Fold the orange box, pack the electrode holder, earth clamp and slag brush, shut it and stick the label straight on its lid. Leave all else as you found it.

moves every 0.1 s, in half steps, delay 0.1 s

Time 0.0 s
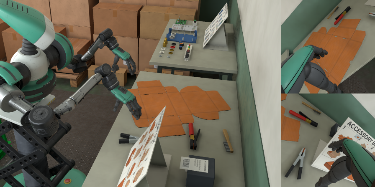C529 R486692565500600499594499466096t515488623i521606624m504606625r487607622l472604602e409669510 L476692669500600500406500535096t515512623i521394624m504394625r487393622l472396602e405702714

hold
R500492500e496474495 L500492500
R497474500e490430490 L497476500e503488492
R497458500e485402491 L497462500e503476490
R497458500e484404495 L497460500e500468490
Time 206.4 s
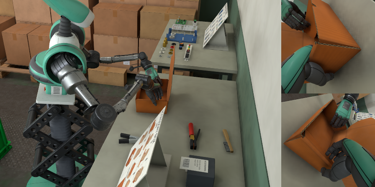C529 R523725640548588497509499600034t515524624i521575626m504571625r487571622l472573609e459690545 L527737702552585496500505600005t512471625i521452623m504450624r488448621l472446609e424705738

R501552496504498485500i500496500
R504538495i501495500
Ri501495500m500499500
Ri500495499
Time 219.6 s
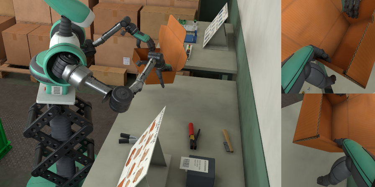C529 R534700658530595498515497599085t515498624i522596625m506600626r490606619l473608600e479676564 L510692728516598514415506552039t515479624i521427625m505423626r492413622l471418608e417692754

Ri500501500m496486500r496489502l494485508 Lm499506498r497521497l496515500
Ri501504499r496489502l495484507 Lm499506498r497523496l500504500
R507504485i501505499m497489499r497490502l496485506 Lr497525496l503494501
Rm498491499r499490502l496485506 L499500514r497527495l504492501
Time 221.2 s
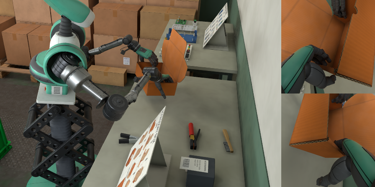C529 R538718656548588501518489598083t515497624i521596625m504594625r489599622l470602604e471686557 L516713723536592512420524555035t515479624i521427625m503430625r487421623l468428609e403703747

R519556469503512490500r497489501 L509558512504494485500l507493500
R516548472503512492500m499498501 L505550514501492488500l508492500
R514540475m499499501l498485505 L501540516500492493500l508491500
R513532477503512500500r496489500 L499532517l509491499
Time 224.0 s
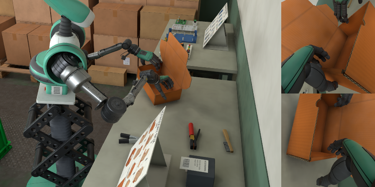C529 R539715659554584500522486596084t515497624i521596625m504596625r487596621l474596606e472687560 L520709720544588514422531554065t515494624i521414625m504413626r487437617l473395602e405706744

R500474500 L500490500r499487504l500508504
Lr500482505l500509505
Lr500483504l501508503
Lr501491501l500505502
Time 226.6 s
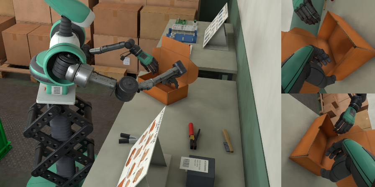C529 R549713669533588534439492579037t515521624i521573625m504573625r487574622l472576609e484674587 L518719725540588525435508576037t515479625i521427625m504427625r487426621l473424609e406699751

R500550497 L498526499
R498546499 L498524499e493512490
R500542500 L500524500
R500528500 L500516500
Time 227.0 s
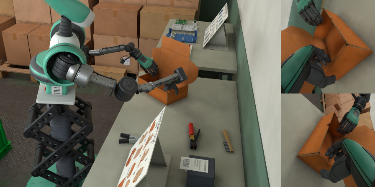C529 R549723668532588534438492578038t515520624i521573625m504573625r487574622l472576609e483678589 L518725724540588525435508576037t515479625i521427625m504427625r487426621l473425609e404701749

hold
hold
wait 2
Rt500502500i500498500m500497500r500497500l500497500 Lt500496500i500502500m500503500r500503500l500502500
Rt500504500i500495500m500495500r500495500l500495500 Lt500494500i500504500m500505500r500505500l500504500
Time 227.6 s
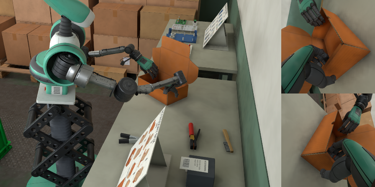C529 R550726668532588534438493578038t515520624i521573625m504573625r487574622l472576609e483678589 L518726724540588525435508576037t515479625i521427625m504427625r487426621l473425609e404701749

Rt500504500m500495500r500495500 Lt500494500m500505500
Rt500504500i500495500m500495500r500495500l500495500 Lt500494500i500504500m500505500r500505500l500504500
Rt500503500i500495500m500495500r500495500l500495500 Lt500495500i500504500m500505500r500505500l500505500
Rt500503500i500495500m500495500r500495500l500495500 Lt500495500i500504500m500505500r500505500l500505500
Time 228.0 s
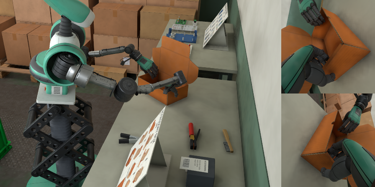C529 R550726668532588534438493578027t515525624i521567625m504567625r487567622l472570609e483678589 L518726725540588525435508576025t515472625i521432625m504433625r487432621l472429610e404701749

Rt500504500i500495500m500495500r500495500l500495500 Lt500495500i500504501m500505500r500505500l500505500
Rt500504500i500495500m500495500r500495500l500494500 Lt500500499i500504500m500505500r500505500l500506500
Rt500504500i500495500m500495500r500495500l500494500 Li500505500m500505500r500505500l500506500
Rt500504500i500495500m500494500r500495500l501494500 Li500506500m500505500r500505500l500506500
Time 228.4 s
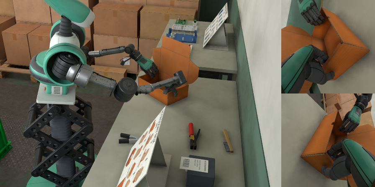C529 R550726668532588534438493578017t515529624i521561625m504561626r487561622l472563609e483678589 L518726725540588525435508576016t515469625i521437626m504439626r487438622l472436610e404701749

Rt500504500i500495500m500494500r500495500l501494500 Lt500501500i500505500m500505500r500505500l500506500
Rt500504500i500495500m500494500r500495500l500494500 Lt500501501i500506500m500505500r500505500l500506500
Rt500499500i500495500m500494500r500495500l500495500 Li500506500m500506500r500505500l500506500
Ri500495500m500499499r500499500 Lt500501500i500506500m500505500r500505500
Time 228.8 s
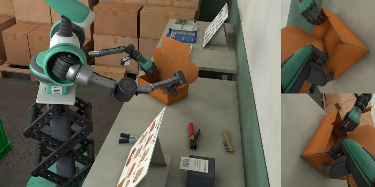C529 R550726668532588534438493578008t515532625i521555626m504555626r487556622l472555609e483678589 L518726724540588525435508576012t515471625i521443626m504445626r487444622l472444610e404701749

Rt500506498i500498499m500498498r500498499l500496500 Lt500497499i500502499m500501499r500501500l501504500
Rt501513497i500496498m500497498r501497499 Lt500492498i500502498m500502498r501502499l501503500
Rt501516496i500494497m500495498 Lt501488497i499504498m500502498r501503499
Ri500493497 Lt501485496i499506498m500504498
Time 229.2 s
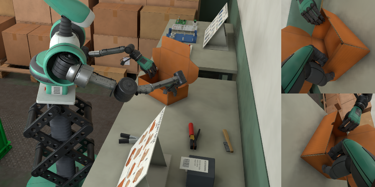C529 R549726669532588534438493578006t515533624i521553625m504555626r487555622l472551610e483678589 L518726724540588525435508576007t515469624i521447625m504446625r487446622l472448610e404701749

Rt501514496i499492497m501494497r500496498l501499500 Li499506498r500503499l500502499
Rr500495498 Lt501486496i500507498m500506498r500504498
hold
Ll501501500
Li499506497
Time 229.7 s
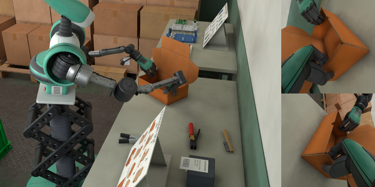C529 R549726668532588534438493578005t515533624i521553625m505554626r487555622l472550610e483678589 L518726724540588525436508576005t515468624i521448625m503447626r487446622l472450609e404701749

hold
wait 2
R498498499500502500500
R489496494500508500500 L504496501500506500500
R477492487500516500500 L508492503500514500500
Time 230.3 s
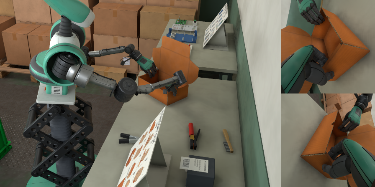C529 R549725668533588533439493579005t515533624i521553625m505554626r487555622l472550610e483679587 L518726725541588524437508577005t515468624i520448625m503447626r487446622l472450610e405701749

R463494479500524500500e482520418 L510492503498522499500
R456496476500528500500e478516410 L513494503498528499500
R450498477500530500500 L516496502500530500500
R449500478500532500500 L517498501500530500500
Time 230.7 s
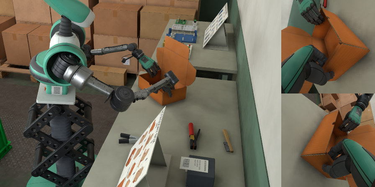C529 R541725664539588526455494589005t515533624i521553625m505554626r487555622l473550610e478683570 L521725725544588516452508587005t515468624i520448625m503447626r487446622l472450610e409698751

R449500481500532500500 L518498499498530499500
R451502482500530500500 L518500499498528499500
R457504487502526501500i500494498 L516504499500524500500
R469506491502520501500 L511508499500518500500
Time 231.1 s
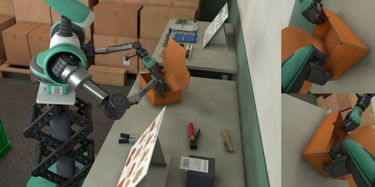C529 R531725660544588518474493596005t515534624i521553625m505554626r487555622l473550610e473684559 L524725724547588507471508595005t515468624i520448625m503447626r487446622l472450610e416697750

R482508494 L507506498500510500500
R495504496500504500500
Li500505498m501505497l501501499
hold
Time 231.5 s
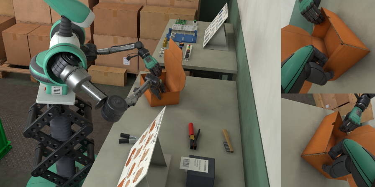C529 R529725660544588516479493597005t515534624i521553626m505554626r487555622l473550610e472684557 L525726724547588505475508597005t515468624i521448625m504447626r487446622l472450609e418697749

Rt501511497i499495498m500495498r501496498 Lt501489497i500504499m501504498r501503499
Rt500504499i500498499m500498499r500499499 Lt500496499i500501499m500501499r500501500l500500501
Rt500499500i500501500m500501500r500501500l500501500 Lt500501500i500499500m499500500r500499500l500499501
Rt500499500i500501500m500501500r500501500 Lt500501500m499499500r500499500l500498500
Rt500498500i500502500m500502500r500502500l500502500 Lt500502500i500498500m500498500r500498500l499498500
Rt500497500i500502500m500502500r500502500l500503500 Lt500502500i500498500m500497500r500497500l500497500
Rt500495500i500507500m500507500r500505500l501508500 Lt500505500i500492500m500493500r500493499l500491501
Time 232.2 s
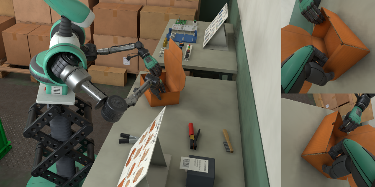C529 R529726659544588516479493597010t515531624i521556626m504557626r487558622l473552609e472684557 L525726724547588505475508596011t514470624i521445625m503444626r487443622l471448610e418697749

Rt500490500i500515499m500511499r501509499l501521500 Lt500510500i500486500m500487499r500489499l502480499
Rt500486500i500518499m500517499r501513499l502526499 L500500500t501514500i500482500m501487499r500485500l502476499
Rt500486500i500516500m500515500r500516499l501523499 Lt501513500i500483501m501483500r501489500l501482499
Rt500492500l500512499 Lt500507500m500489500r501489500l500489500
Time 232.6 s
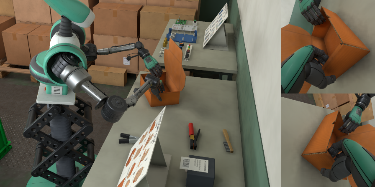C529 R529726659544588516479493598041t515518624i521574625m504573625r488571621l474577609e472684557 L525726724547588505475508596040t515483624i521427625m504429625r487429622l473424609e418697749

Rt500498500r500507500l499503500 Lt500501500i500495500m500493500
Lr500495500l500498500
hold
hold
hold
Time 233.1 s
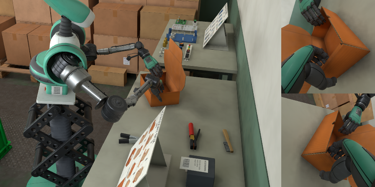C529 R529726659544588516479493597047t515516624i521578626m504577626r488578621l473580609e472684557 L525726724547588505475508596047t515484624i521422625m504422625r488422622l472420609e418697749

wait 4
R500498500 L500498500
R500490500 L500490500
R500478500 L500478500
R500460500 L500458500
R500444500 L500444500
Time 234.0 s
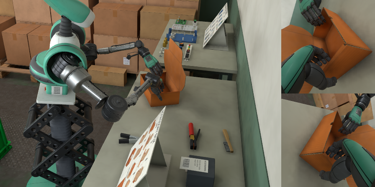C529 R529722659544588516479493597047t515516624i521578626m504577626r488578621l473580609e472683557 L525722724547588505475508596047t515484624i521422625m504422625r488422622l472420609e418696750

R500432500 L500434500
R500434500 L500436500
R500458500 L500456500
hold
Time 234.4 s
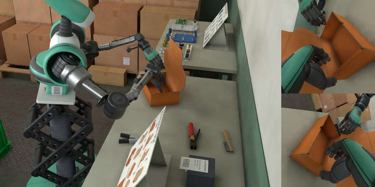C529 R529710659544588516479493597047t515516624i521578626m504577626r488578621l473580609e474679556 L525710724547588505475508596047t515484624i521422625m504422625r488422622l472420609e421693752

R500498500
hold
hold
hold
L487480507490478503500
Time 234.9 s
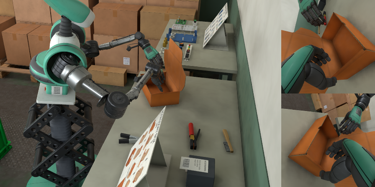C529 R529709659544588516479493597047t515516624i521578626m504577626r488578621l473580609e474679556 L525710724547588505475508596047t515484624i521422625m504422625r488422622l472420609e421693752

L472458516484456505500
L466446522480444507500
L466446522480444507500
L467448520480444510500
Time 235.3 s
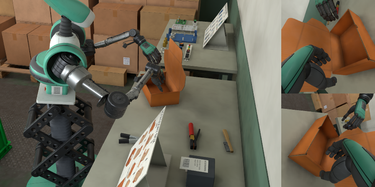C529 R529709659544588516479493597047t515516624i521578626m504577626r488578621l473580609e474679556 L519701728541591509443518580047t515484624i521422625m504422625r488422622l472420609e412691756

L467448520480444510500
L467448520478444509500
L467448520480444507500e481494505
L467448523481444508500
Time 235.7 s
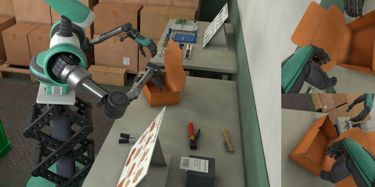C529 R529710659544588516479493597047t515516624i521578626m504577626r488578621l473580609e474679556 L512690732532594509416523549047t515484624i521422625m504422625r488422622l472420609e405689759

L467450523480442510500
L469448521480442510500
L467448520478444509500
L467448520480444507500
